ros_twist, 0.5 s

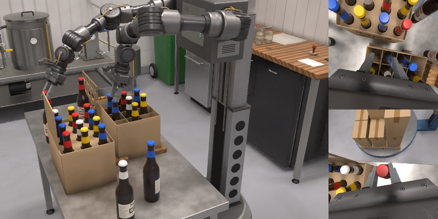R 819 -150 292, 54 17 -82, 30 -95 0, 29. L 542 28 307, 30 0 -96, 2 -100 1, 50. Base. Camera 980 1502 988, -38 -81 -44, -91 42 0

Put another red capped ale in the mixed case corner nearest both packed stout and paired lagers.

right_twist: {linear: {x: -0.011, y: 0.007, z: 0.244}, angular: {x: 0.00, y: 0.00, z: 0.00}}
right_gripper: {position: 0.000}
left_twist: {linear: {x: 0.064, y: 0.232, z: 0.001}, angular: {x: 0.00, y: -0.15, z: -0.11}}
left_gripper: {position: 0.050}
cmd_vel: {linear: {x: 0.000, y: 0.000}, angular: {z: 0.000}}
